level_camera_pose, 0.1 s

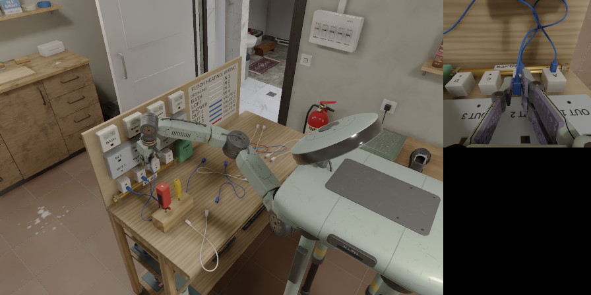R -322 915 1055, -18 97 17, -68 0 -73, 13. Base. Camera 1919, 1 62 79, 100 -1 0
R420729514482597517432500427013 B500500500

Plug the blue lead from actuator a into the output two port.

R416728514480597516437500422000
